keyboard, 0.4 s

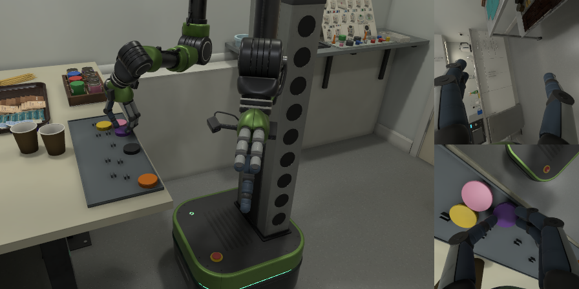R -283 522 1022, 0 100 1, 92 0 -40, 30, tips 0 -24 145, 12 22 147, -12 23 147. L 58 354 486, -14 46 -88, 7 89 45, 126, tips 0 75 145, 12 -74 147, -12 -74 147. Base. Camera 1306, 1 50 87, 100 -3 0

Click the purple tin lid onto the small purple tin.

R> a1 r40 x15 thumb 0 4 -2 index 0 -3 -2 middle 0 -3 -2
